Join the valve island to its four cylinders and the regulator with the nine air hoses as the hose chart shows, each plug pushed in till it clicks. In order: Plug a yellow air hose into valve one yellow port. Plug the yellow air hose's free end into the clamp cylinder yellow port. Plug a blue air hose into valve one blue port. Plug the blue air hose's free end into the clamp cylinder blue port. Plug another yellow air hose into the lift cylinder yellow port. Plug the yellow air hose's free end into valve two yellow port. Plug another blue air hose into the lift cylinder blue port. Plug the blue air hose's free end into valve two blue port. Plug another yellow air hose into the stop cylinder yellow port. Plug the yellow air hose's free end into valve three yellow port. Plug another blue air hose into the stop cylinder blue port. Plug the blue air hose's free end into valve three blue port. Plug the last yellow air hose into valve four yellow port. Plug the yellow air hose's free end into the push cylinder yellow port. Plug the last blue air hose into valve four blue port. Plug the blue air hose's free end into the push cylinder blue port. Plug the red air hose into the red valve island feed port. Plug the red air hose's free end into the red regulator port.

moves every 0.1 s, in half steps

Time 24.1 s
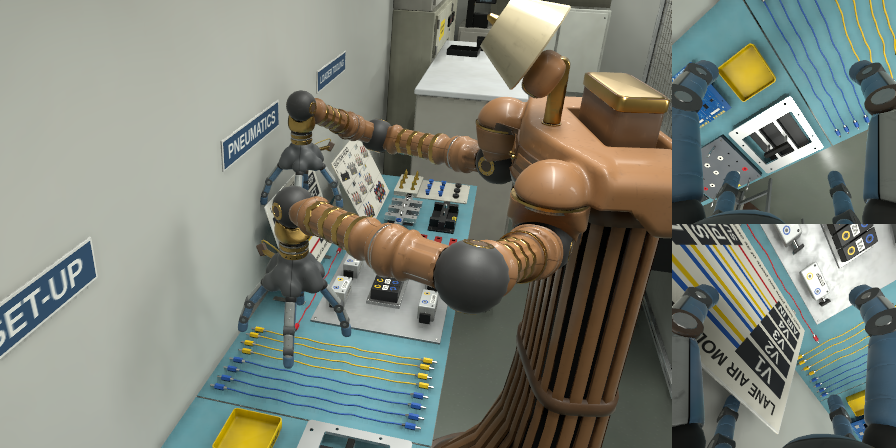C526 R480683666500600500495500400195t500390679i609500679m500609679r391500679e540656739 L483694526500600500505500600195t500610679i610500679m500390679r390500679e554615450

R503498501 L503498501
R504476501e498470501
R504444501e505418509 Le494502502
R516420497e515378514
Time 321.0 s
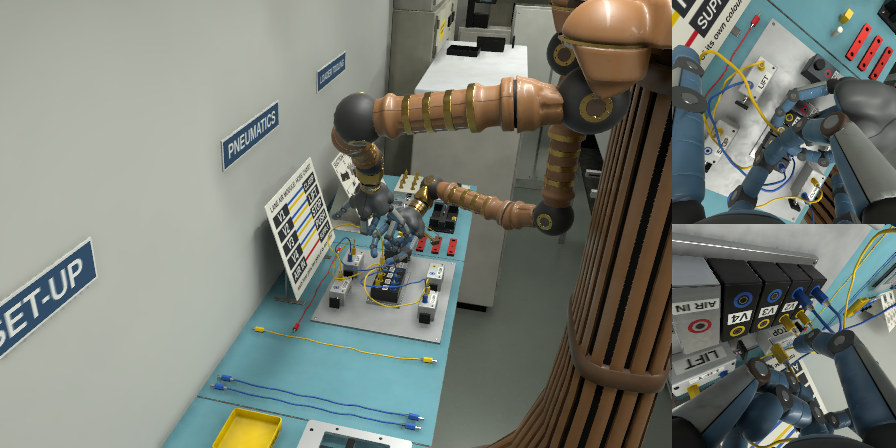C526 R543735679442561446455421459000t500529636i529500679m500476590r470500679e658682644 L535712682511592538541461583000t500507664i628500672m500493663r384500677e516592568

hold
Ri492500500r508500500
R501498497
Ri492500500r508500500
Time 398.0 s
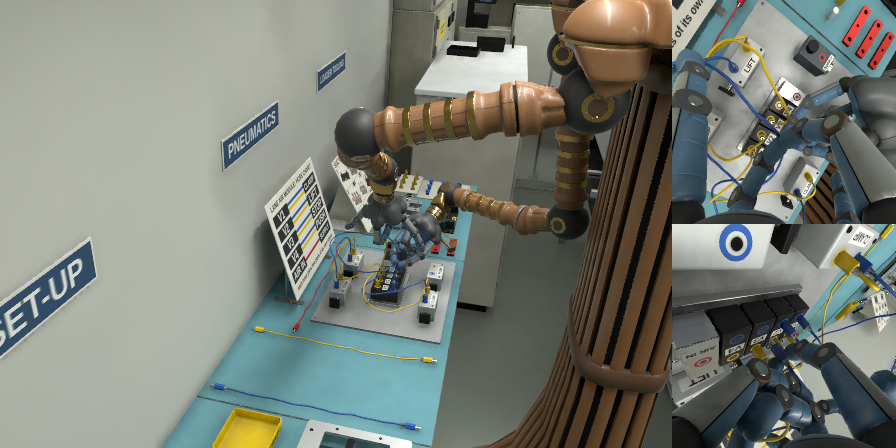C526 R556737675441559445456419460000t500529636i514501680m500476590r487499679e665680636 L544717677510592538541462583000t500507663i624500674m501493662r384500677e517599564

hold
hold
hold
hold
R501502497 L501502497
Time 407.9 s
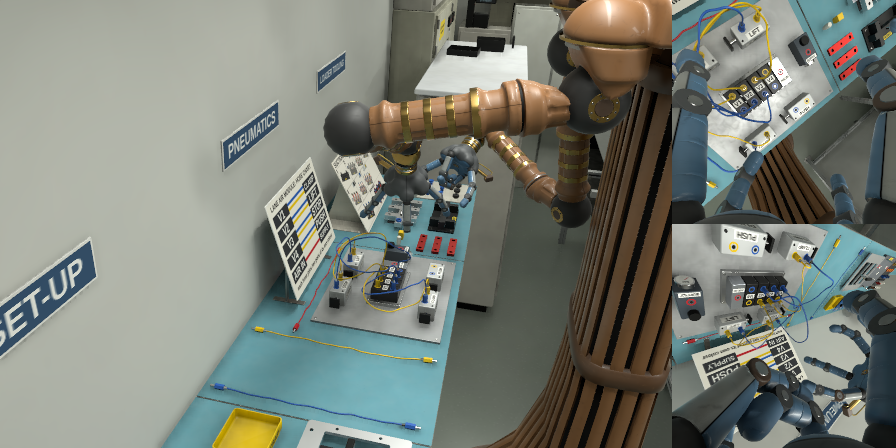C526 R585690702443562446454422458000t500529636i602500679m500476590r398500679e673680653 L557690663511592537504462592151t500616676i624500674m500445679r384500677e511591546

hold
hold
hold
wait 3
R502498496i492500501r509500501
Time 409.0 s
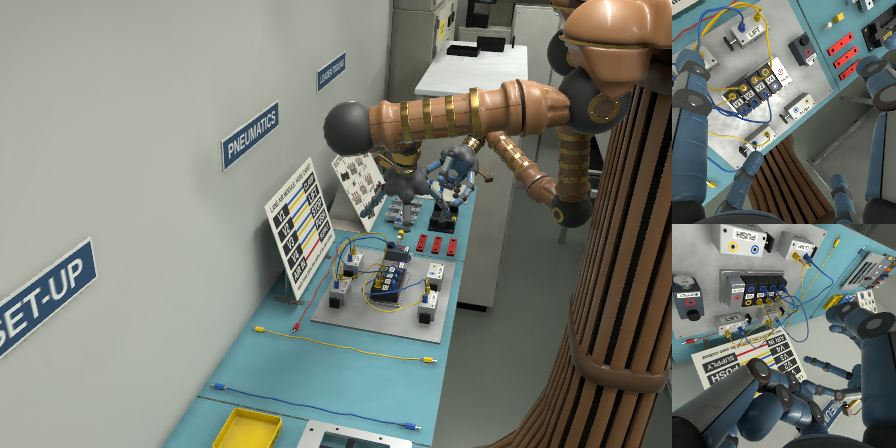C526 R585690702442562446455421458000t500529636i577500683m500476590r423500682e673680653 L557690663511592537504462592151t500616676i624500674m500445679r384500677e511591546

Ri480500500r519500500
Ri482500499r517500499
Ri483500499r516500499
Ri485500499r514500499
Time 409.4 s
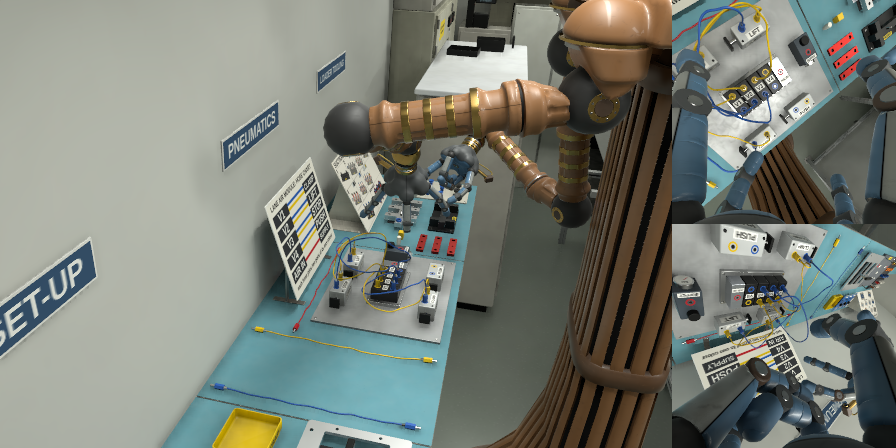C526 R585690702442562446455421458000t500529636i554500682m500476590r445500682e673680653 L557690663511592537504462592151t500616676i624500674m500445679r384500677e511591546

Ri486500499r513500500
Ri486500498r513500499
Ri486500498r513500499
Ri487500498r513500498 L500500493t500487503i522500483m500502500r470500480
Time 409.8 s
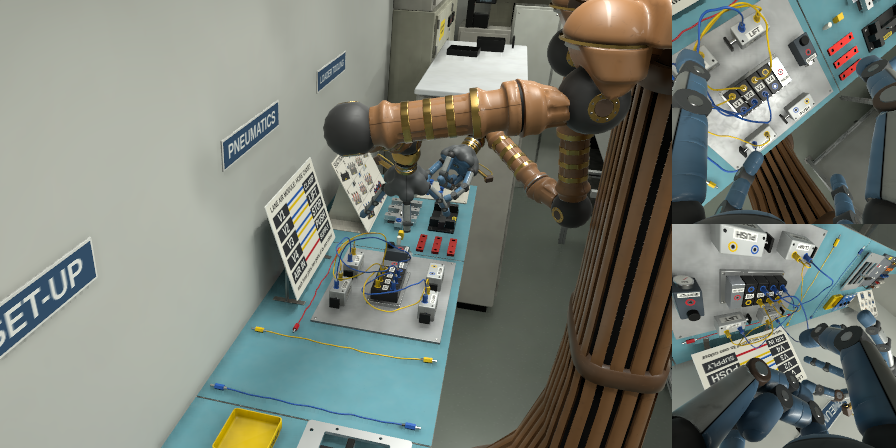C526 R585690702442562446455421458000t500529636i537500680m500476590r461500681e673680653 L556690663511592537504462592150t500616676i625500674m500445679r383500676e511591546

Ri491500499r511500498 L495504473497502502500t500482503m500508500
Ri495500499 L489508448492502503500t500480502m500512496r477500484
R502498496r504500499 L483510423489504505500t500486501i509500492m500512493
L479514409487506506500t500490500m500510490
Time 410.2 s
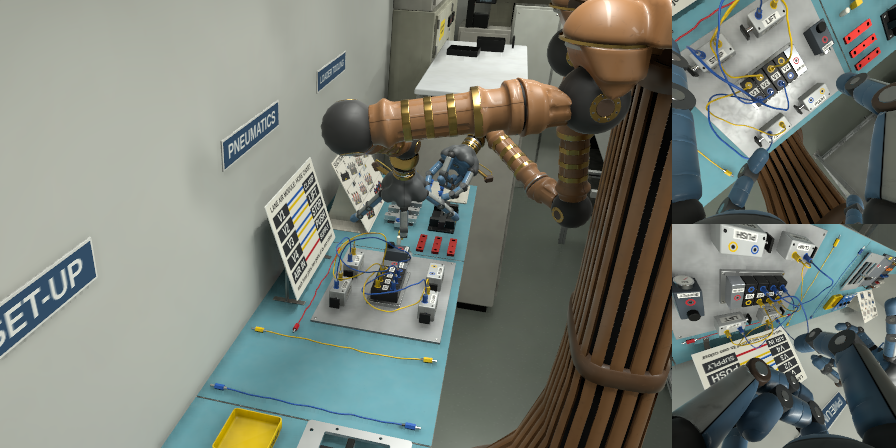C526 R585690702442562446455421458000t500529636i530500679m500476590r469500679e673680653 L553692651509595531507468594113t500592679i642500662m500459673r354500657e510588541

L479516402484506505500t500489500m500511488
L477518399483506503500t500486500m500511492e494464457
L476518397483506506500t500484500m500511495e495462458
R501500494 L477516399483508506500t500486500m500510499
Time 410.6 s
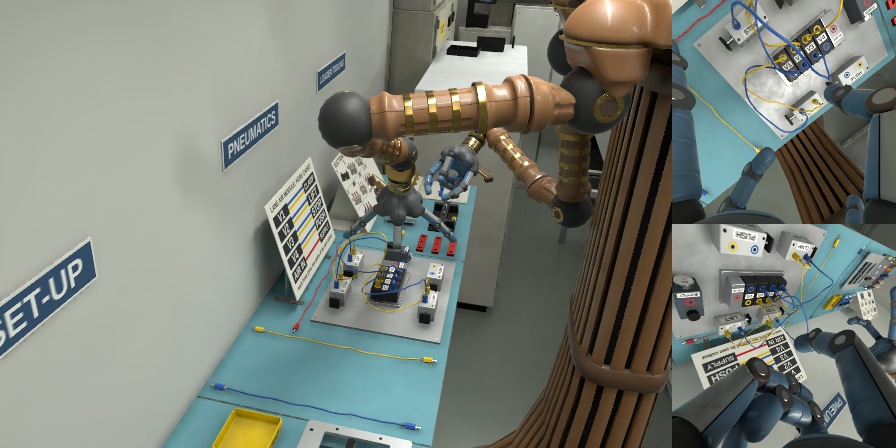C526 R585690702442562446455421458000t500529636i530500679m500476590r470500679e673679653 L548697629506598520513479597082t500574679i642500661m500472663r354500657e509581530

R498500473500502500500e545492500 L477516399482508504500t500488500m500512499
R493500450502506499500e588480502 L477518399482506504500t500488500m500510500
R489500429502506499500e605470498 L478524401483506506500t500488500m500506500
R486498417502508499500e591468488 L480532407484506505500t500488500m500504500
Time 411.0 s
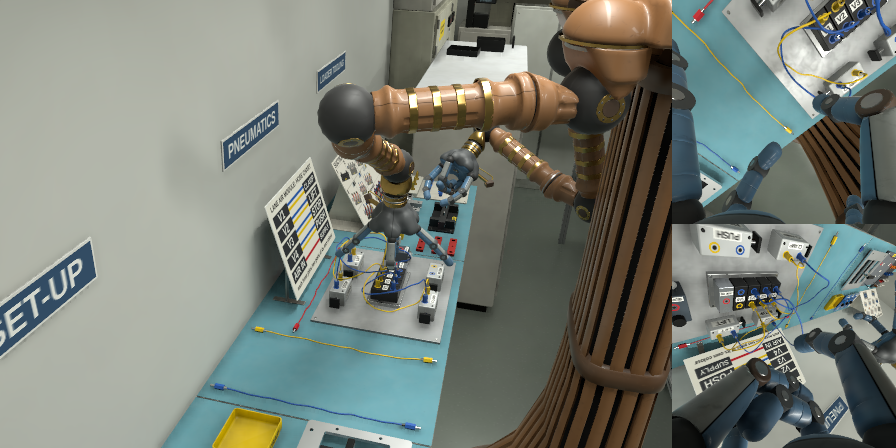C526 R583691691442563449452422459000t500529636i530500679m500476590r470500679e688676653 L542702607503600508518492598056t500558679i642500661m500483663r354500657e509576521

R484500409500508500500e577470476 L480550418486504504500t500488500
R482502403501510502500 L483570431489504505500t500488497
R480502399503510501500 L488588451492502503500t500487492
R480500399502510499500 L495598473494502501500t500489489
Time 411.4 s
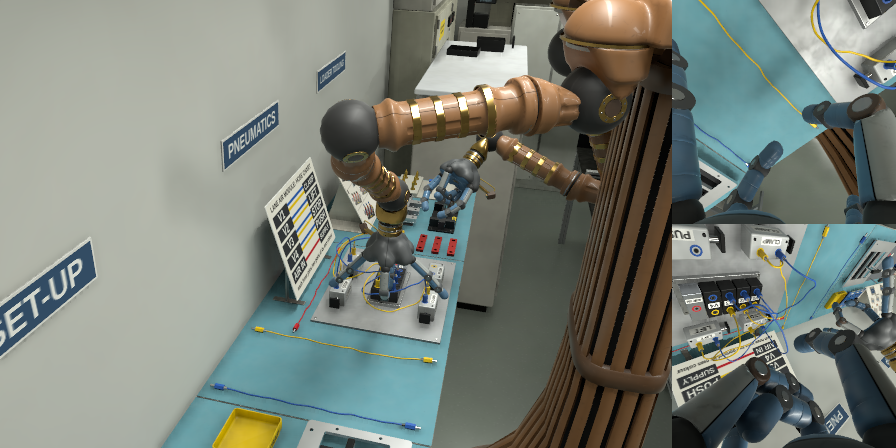C526 R578691671439565454448424461000t500529636i530500679m500476590r470500679e704669647 L538718594501600501521499598037t500541673i642500661m500484663r354500657e510582516

R481500401500508500500 L500602488t500492490
R484500402500508500500 L502602496t500489492
R484500402502508499500 L504596500t500488495e526600489
R483500400502510499500 L504588500t500489498e541618460
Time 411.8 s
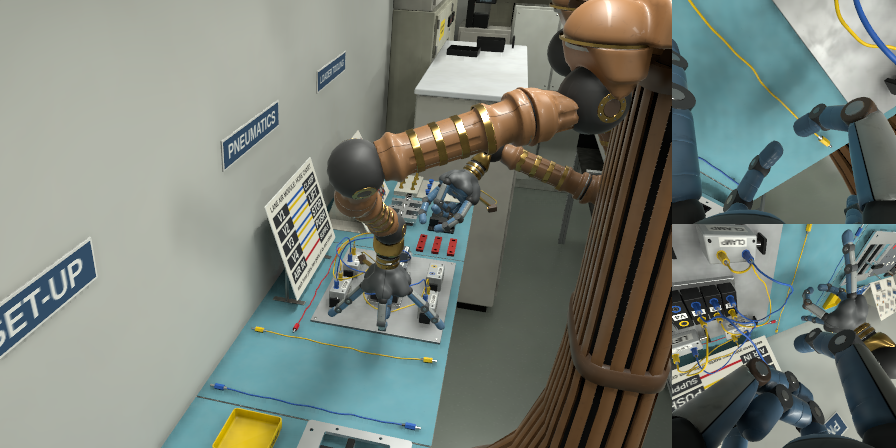C526 R573692650437566459445425464000t500529636i530500679m500476590r470500679e712664641 L538741593501600499521501598023t500527663i642500661m500485663r354500657e513600518

R484500406502508499500 L503572498t500492499e539596469
R485500415500506500500 L501554497t500495500
R488500432500506500500 L500530500t500495500
R493500450500506500500 Lt500495500
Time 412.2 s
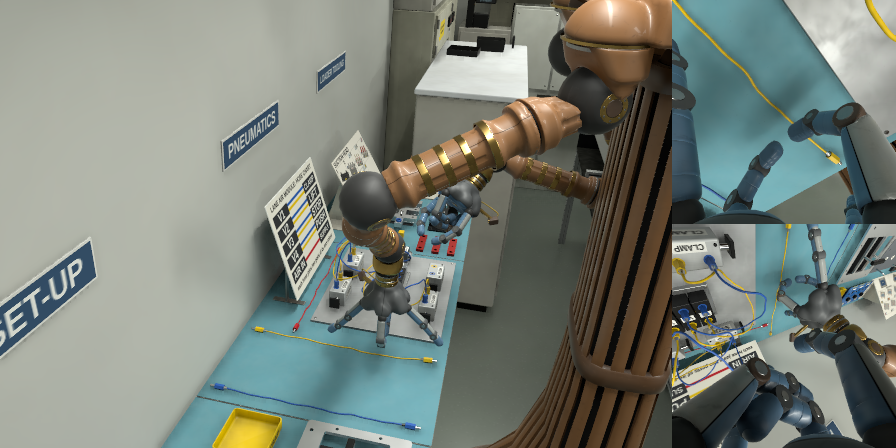C526 R570693633436567463442426466000t500529636i530500679m500476590r470500679e715661637 L538751593501600499521500598015t500519663i642500661m500485663r354500657e519614515

R496498472 Lt500499500i504500496m500501499
L503498501t500498500i505500496m500500499
Lt500498500
Lm500499500
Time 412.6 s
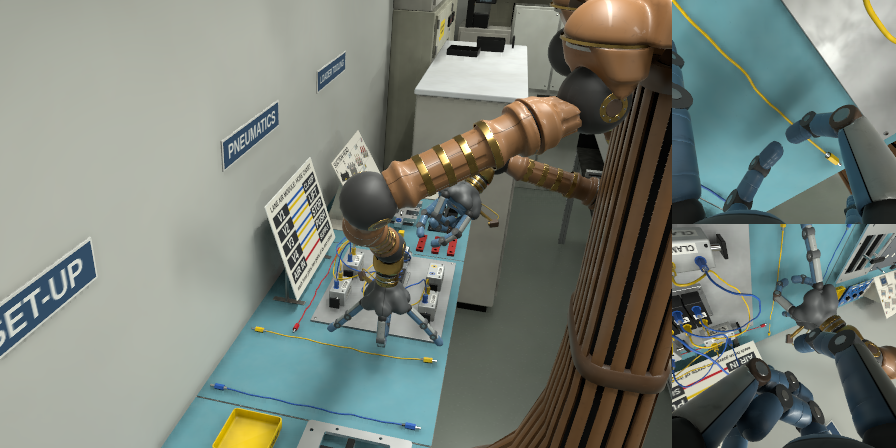C526 R569692631435567463442425467000t500529636i530500679m500476590r470500679e716661636 L539751593501600500521500598012t500516663i644500659m500485662r354500657e519615515

hold
hold
R503500501 L501498502
R502502503
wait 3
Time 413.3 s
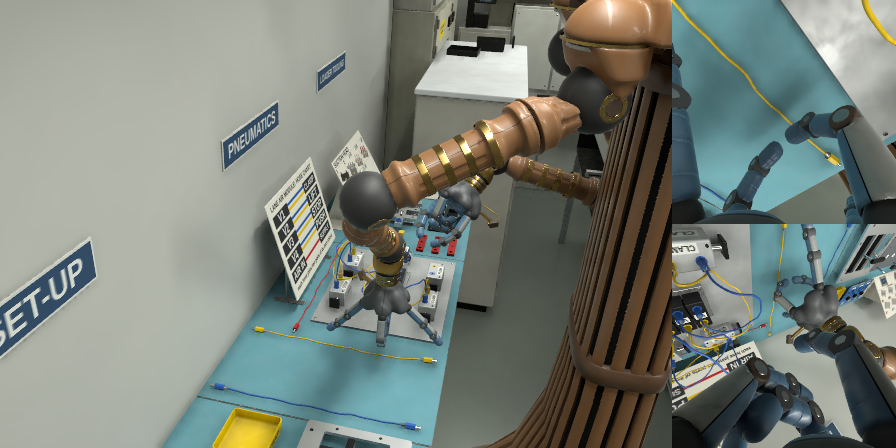C526 R569693632435567463442425467000t500529636i530500679m500476590r470500679e716661636 L538751593501600500521500598012t500516663i644500659m500484663r354500657e519614515

L503516501501506502500
L503532501501514502500
L503538501500518500500e512530509
L503538501500518500500e520540497
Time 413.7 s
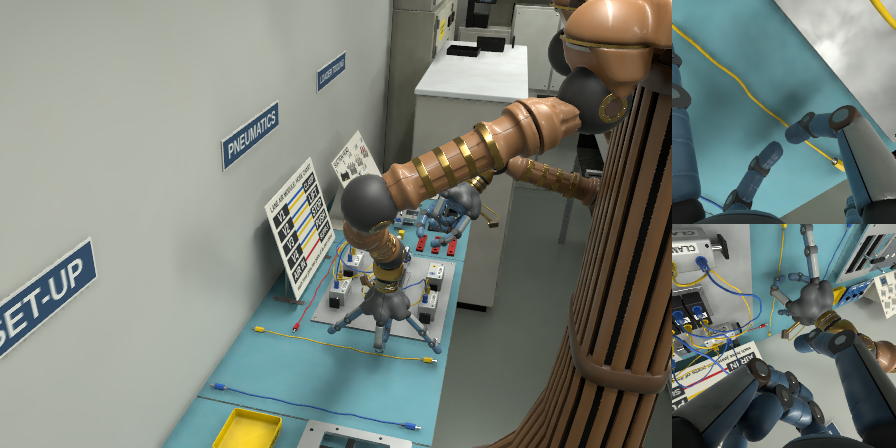C526 R569693632435567463442425467000t500529636i530500679m500476590r470500679e716661636 L538756594500600500530500595012t500516663i645500659m500484663r354500657e520618517

L504534500500514500500e518534498
L503528501501510502500
L503524501501506502500
L502522499
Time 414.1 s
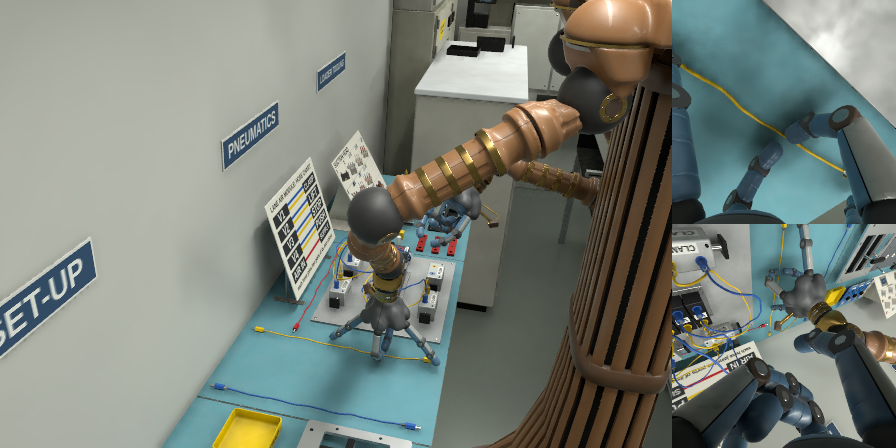C526 R569693632435567463442425467000t500529636i530500679m500476590r470500679e716661636 L539763594500600500538500593012t500516663i645500659m500484663r354500657e523623518

L503514501
R502498499 L503504501500500500500
Lm500500501
Lt500501501
L502500499t500498501m500502501
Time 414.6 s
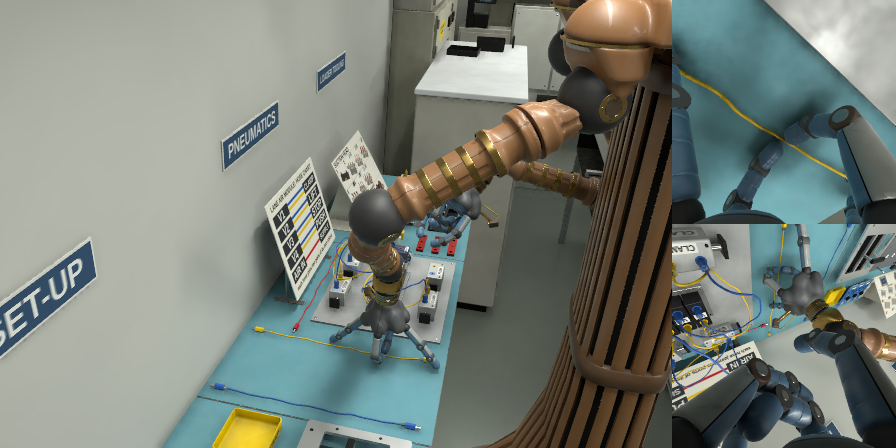C526 R569693632435567463442425467000t500529636i530500679m500476590r470500679e716661636 L539765594500600500538500593011t500515662i645500659m500485662r354500657e524624519

Lt500496501m500504501
Lt500496501m500504501
Lt500496500m500505500
Lt500496500m500505500
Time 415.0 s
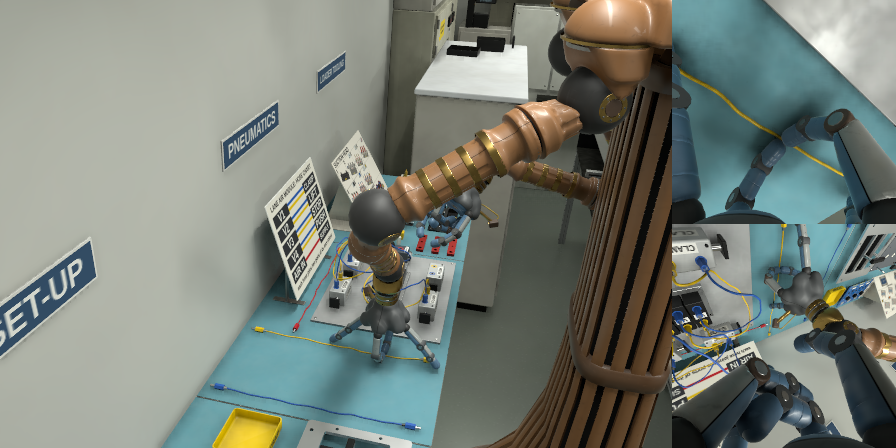C526 R569693632435567463442425467000t500529636i530500679m500476590r470500679e716661636 L539765594500600500538500593001t500510662i645500659m500490662r354500657e524624519

Lt500496500m500505500
Lt500493495i499500500m500510492r503500503
Lt500485487i496500503m500522480r506500505
Lt500480480i493500506m500530469r508500506
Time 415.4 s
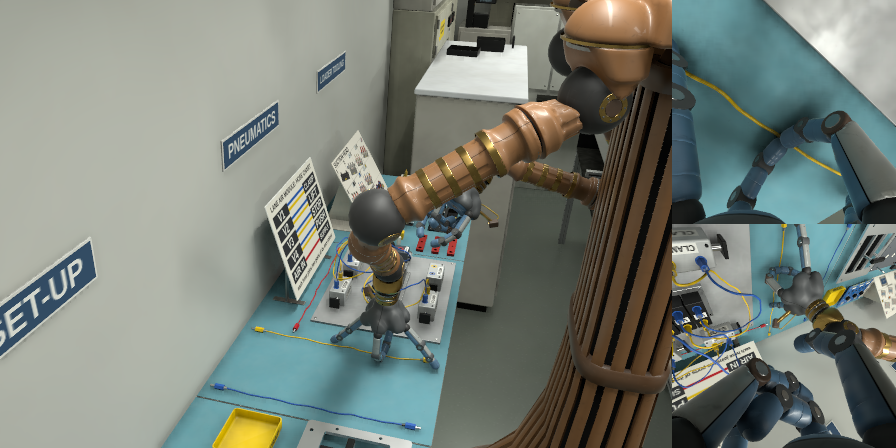C526 R569693632435567463442425467000t500529636i530500679m500476590r470500679e716661636 L539765594500600500538500593000t500508662i640500663m500492662r357500660e524624519

Lt500480481i494500505m500529470r508500506
Li493500505m500529471r508500506
Li492500506r508500506
hold
L502498499i492500506r508500505
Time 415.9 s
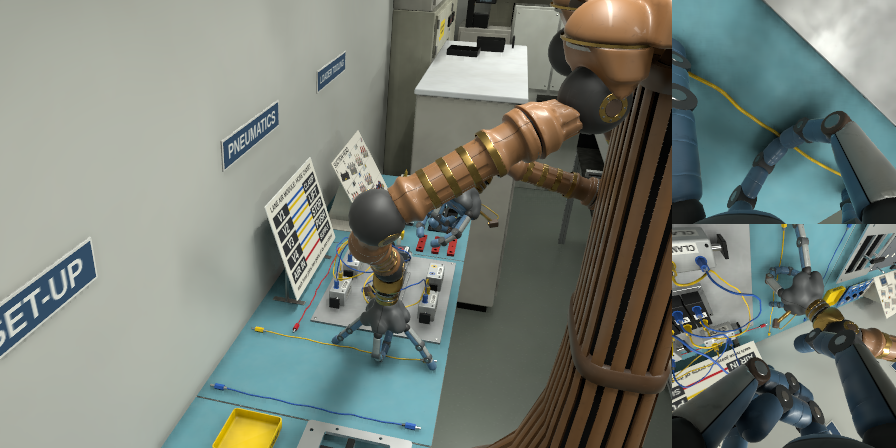C526 R569693632435567463442425467000t500529636i530500679m500476590r470500679e716661636 L539765594500600500538500593000t500507663i637500665m500493662r363500665e524624518

L502482499m500529470r508500505
L502464499r508500505
L499454498r508500505
L497448495500502500500r508500505
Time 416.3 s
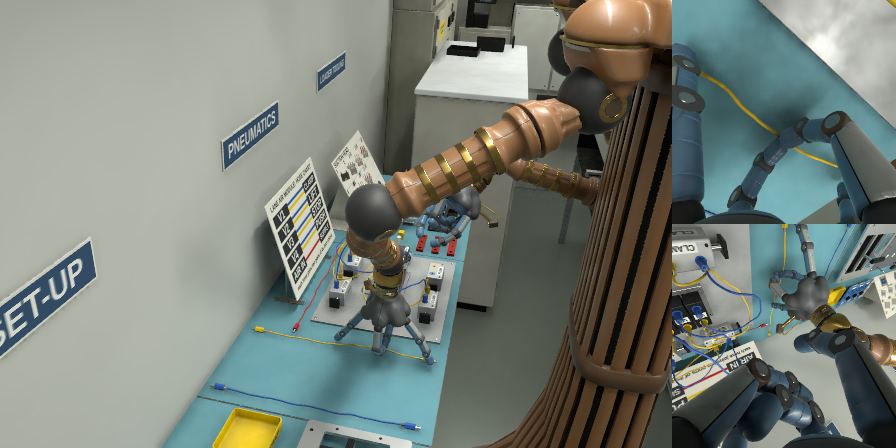C526 R569693632435567463442425467000t500529636i530500679m500476590r470500679e716661636 L538758594500600500538500593000t500507663i630500670m500493662r372500670e522620516

L494438494r508500505
L490428492499504498500r508500504
L489414490499504498500r507500503
R501502497 L489404490500504500500
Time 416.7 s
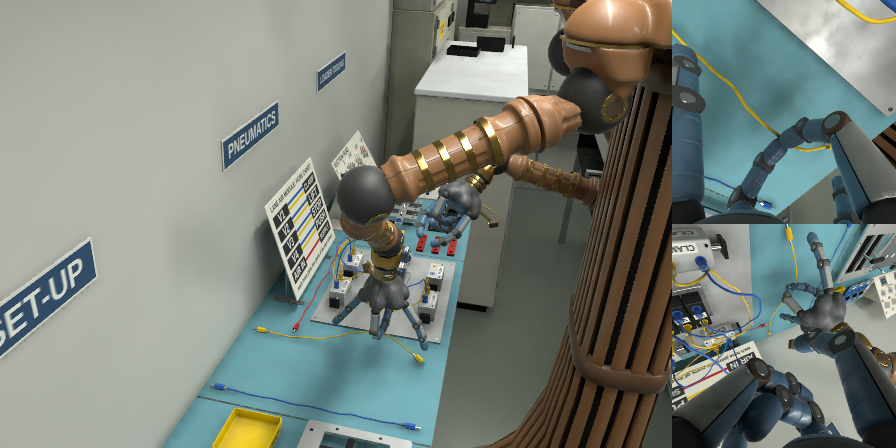C526 R569693632435567463442425467000t500529636i530500679m500476590r470500679e716661636 L536743592500600500540500592000t500507663i630500671m500493662r382500676e517609512

R491512482500502500500 L488400489500504500500i499500500
R479524466500504500500 L485398488499506498500
R468534452500506500500 L482398486499506498500
R461542442500508500500 L479402482499506498500i495500503
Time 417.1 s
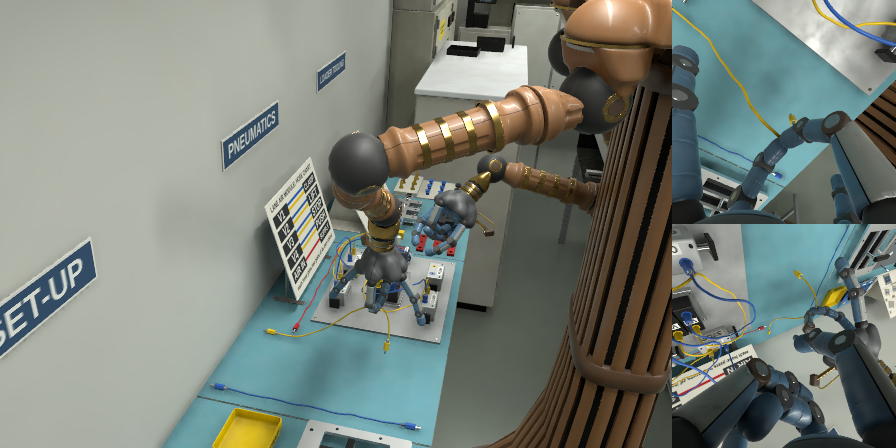C526 R564698625435567464441426469000t500529636i530500679m500476590r470500679e713663635 L533721589500600501544499590000t500507663i628500671m500493662r384500677e513591506

R457546435501508502500e470516474 L476410480497506499500i493500504
R457548430501508502500 L472418477
R457550430500510500500 L467424473499506498500
R455550431500510500500e456522494 L462428469500506500500i497500501
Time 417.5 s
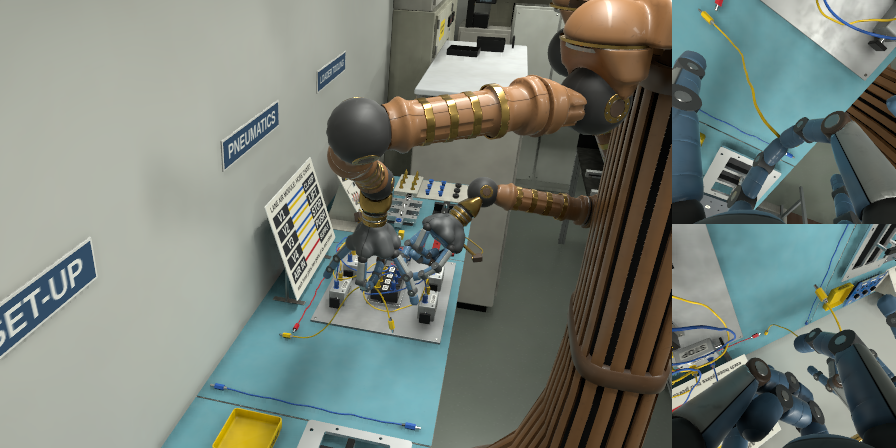C526 R554709611432567469439426472000t500529636i530500679m500476590r470500679e706666630 L526703584500600500548500588000t500507663i622500675m500493662r384500677e513574499

R455550431500510500500e453526508 L460434466500506500500e514442458
R455550431500508500500e446528515 L459440469499506498500i497500501
R453552435500508500500e441530515 L464450473499506498500i496500501
R451556441500508500500 L470458478500504500500
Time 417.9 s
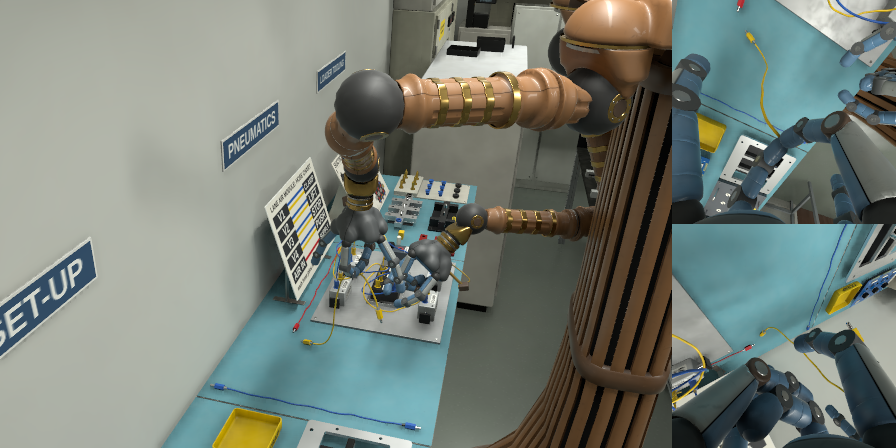C526 R543720596431567474437426476000t500529636i530500679m500476590r470500679e695672632 L517690577500600500552500586000t500507663i617500676m500493662r384500677e516562490

R451562451498506501500 L481464484i498500501
R451566462e428526521 L490466492500502500500
R455566474500502500500e429524530 L495466496
R459562483 L500466500
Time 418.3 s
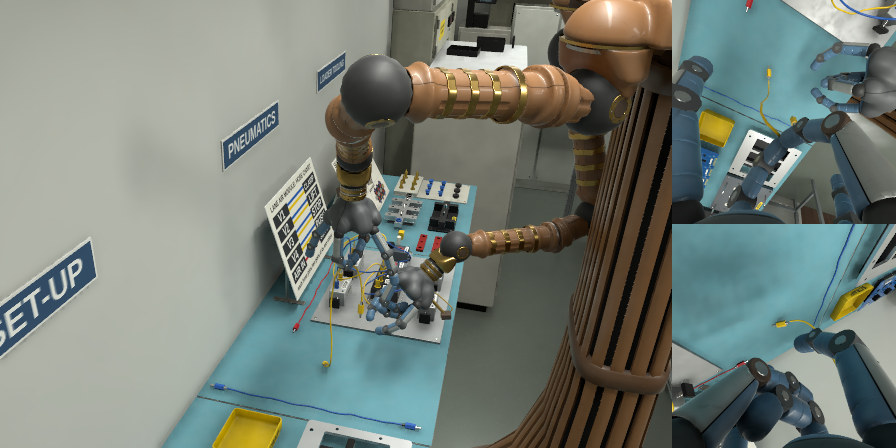C526 R531734587430567476437426478000t500529636i530500679m500476590r470500679e680677635 L513682574500600501553499585000t500507663i616500677m500493662r384500677e518555487

R466552491 L502466503
R475538494 L504470502
R488520496 L503482501
hold
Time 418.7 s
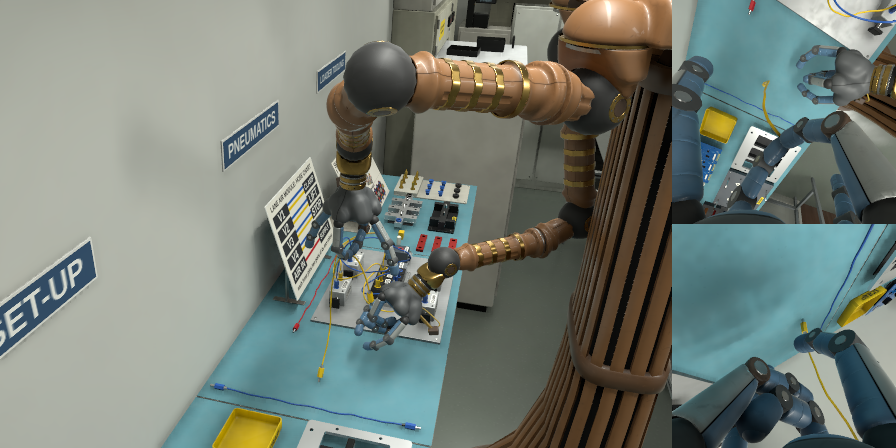C526 R525743585430567476437426478000t500529636i530500679m500476590r470500679e672679636 L513677574500600500553500585000t500507663i615500677m500493662r384500677e519551486

hold
hold
L504498502
hold
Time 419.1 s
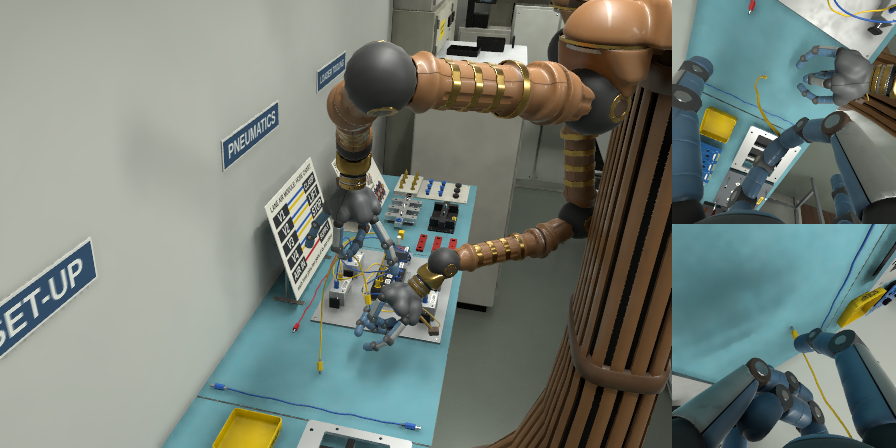C526 R525743585430567476437426478000t500529636i530500679m500476590r470500679e672679636 L513677574500600500553499585000t500507663i615500677m500493662r384500677e519551486

L504498502
L505498504
hold
hold
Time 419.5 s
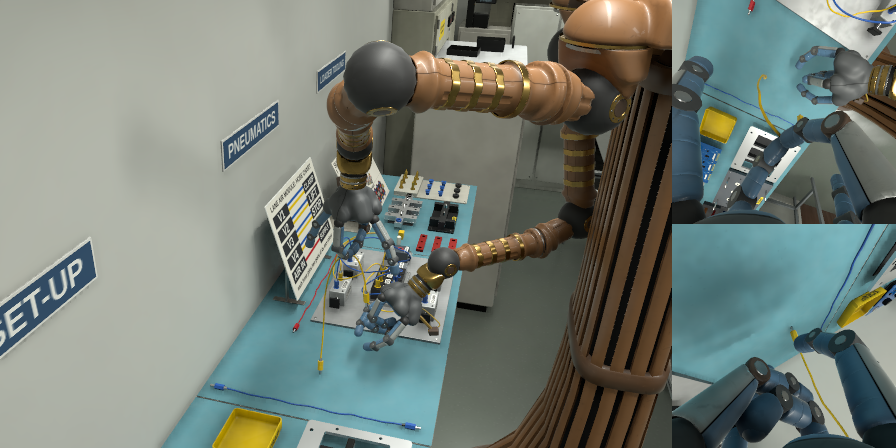C526 R525743585430567476437426478000t500529636i530500679m500476590r470500679e672679636 L514676574500600500553500585000t500507663i615500677m500493662r384500677e519551486

hold
hold
hold
hold
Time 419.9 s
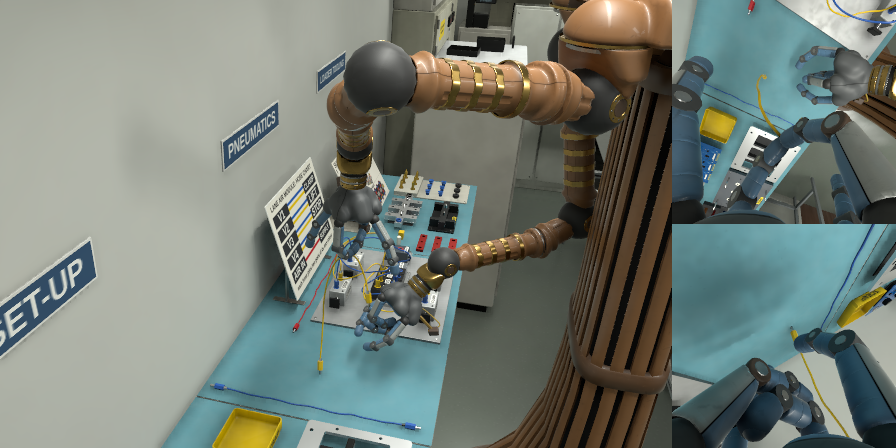C526 R525743585430567476437426478000t500529636i530500679m500476590r470500679e672679636 L514676574500600500553500585000t500507663i615500677m500492662r384500677e519551486

hold
hold
hold
hold
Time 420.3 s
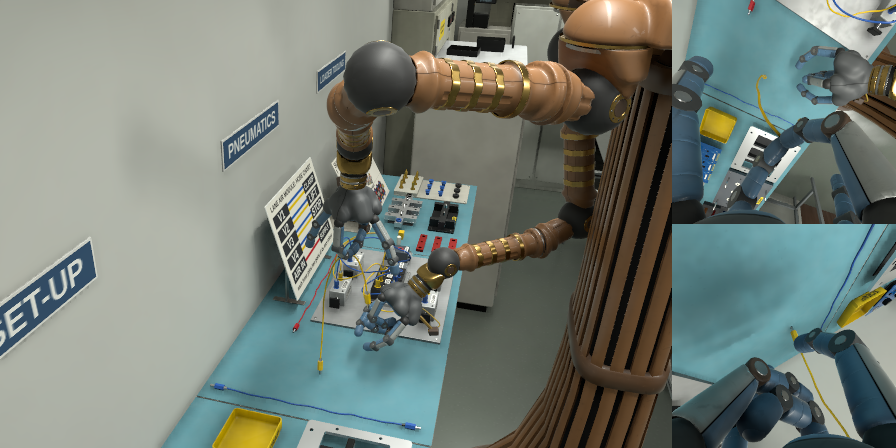C526 R525743585430567476437426478000t500529636i530500679m500476590r470500679e672679636 L514677574500600500553500585000t500507663i615500677m500492662r384500677e519551486

hold
hold
hold
hold
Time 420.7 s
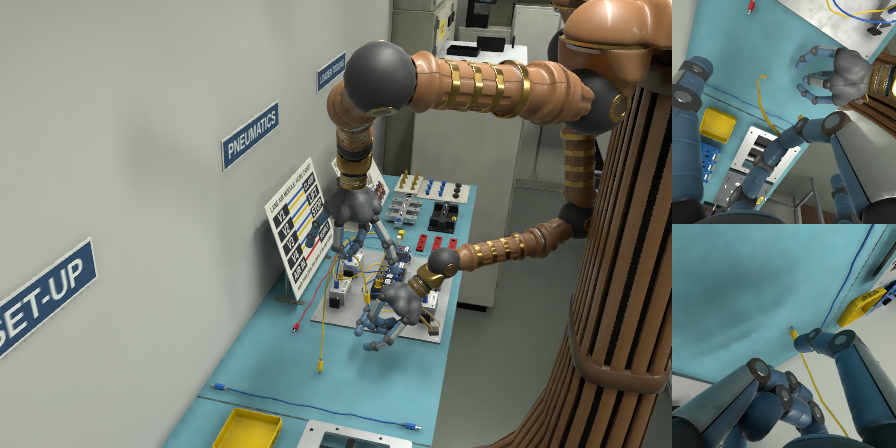C526 R525743585430567476437426478000t500529636i530500679m500476590r470500679e672679636 L514677574500600500553500585000t500507663i615500677m500492662r384500677e519551486

hold
hold
hold
R502498503
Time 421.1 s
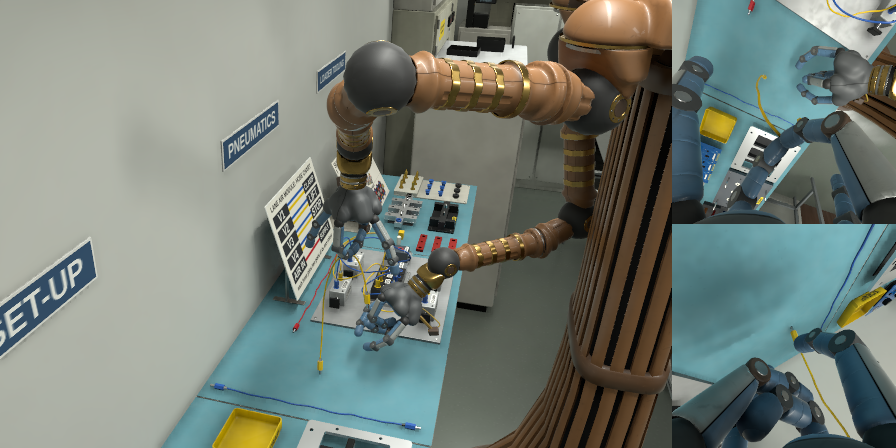C526 R525743585430567476437426478000t500529636i530500679m500476590r470500679e672679636 L514677574500600500553500585000t500507663i615500677m500492662r384500677e519551486

hold
R503498501
hold
hold
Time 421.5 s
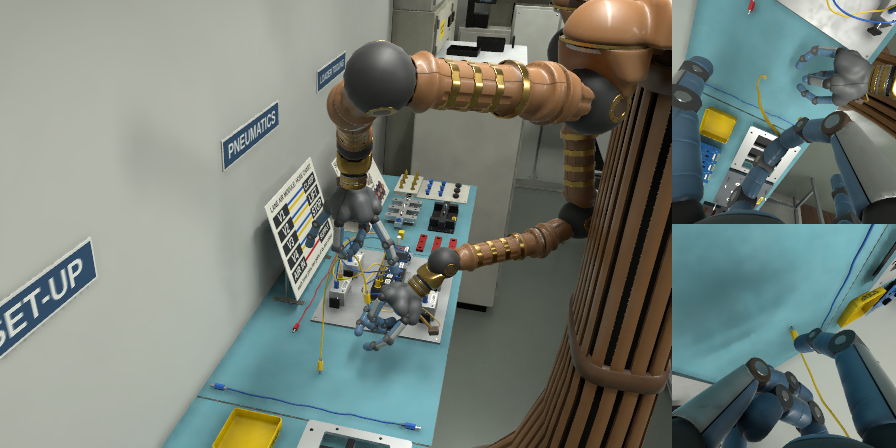C526 R525743585430567476437426478000t500529636i530500679m500476590r470500679e672679636 L514677574500600500553500585000t500507663i615500677m500492662r384500677e519551486

hold
hold
hold
hold
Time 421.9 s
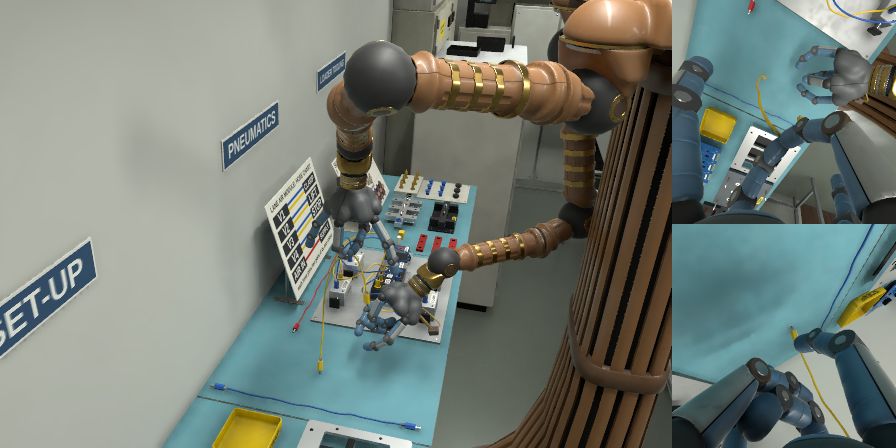C526 R525743585430567476437426478000t500529636i530500679m500476590r470500679e672679636 L514677574500600500553500585000t500507663i615500677m500492662r384500677e519551486

hold
hold
hold
hold
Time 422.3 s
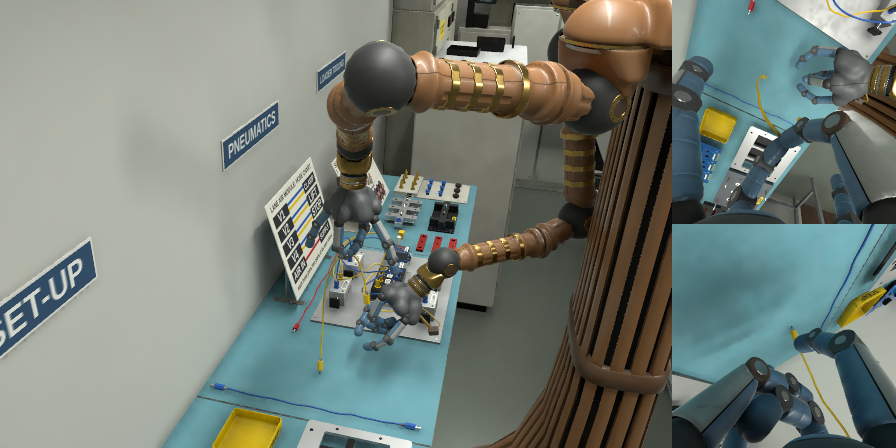C526 R525743585430567476437426478000t500529636i530500679m500476590r470500679e672679636 L514677574500600500553500585000t500507663i615500677m500492662r384500677e519551486

hold
hold
hold
hold
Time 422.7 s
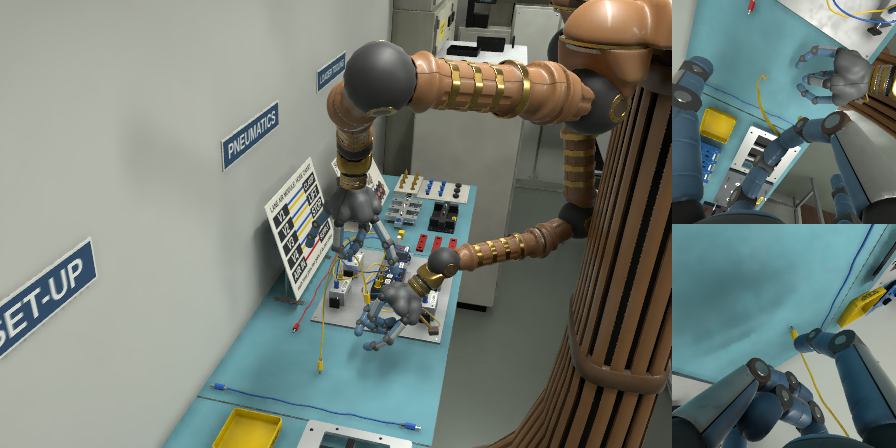C526 R525743585430567476437426478000t500529636i530500679m500476590r470500679e672679636 L514677574500600500553500585000t500507663i615500677m500492662r384500677e519551486

hold
hold
hold
hold
